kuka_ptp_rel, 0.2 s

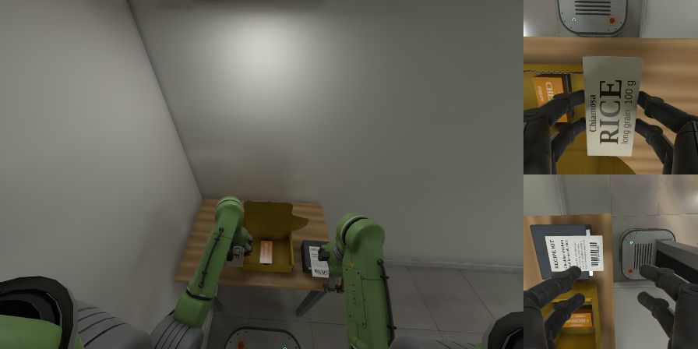R joints 1 -66 89 95 108 162 -73, 312 -199 1048, 0 1 -100, -100 0 0, 66, tips 18 -41 146, 18 41 146, -18 41 146, -18 -40 146. L joints -15 -36 71 78 59 -148 -16, 397 118 982, 1 1 -100, 1 100 1, 52, tips 18 34 147, 18 -34 146, -18 -34 146, -18 34 146. Torso joints 814. Base. Camera 112 5 1665, 72 4 -70, 6 -100 0

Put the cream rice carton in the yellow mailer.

R: GRIP(65.6)
L: PTP_REL {A1 -7.24, A2 5.15, A3 0.38, A4 -5.73, A5 -0.26, A6 0.26, A7 7.49}
L: GRIP(37.2)
